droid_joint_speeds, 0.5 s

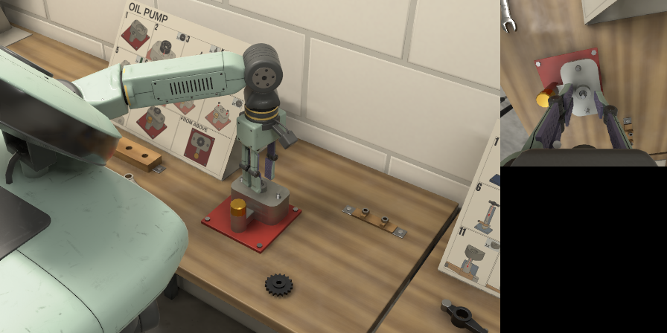R joints -64 111 76 108 66 96 53, 665 41 94, 0 0 -100, 98 -19 0, 36. Torso joints 584. Base. Camera -171 -541 914, 64 46 -62, 59 -81 0

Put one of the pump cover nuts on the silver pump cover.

[0.51, 0.10, 0.13, -0.37, -0.02, 0.01, -1.58, 0.82, -0.001, 0.000, 0.000, 0.000]
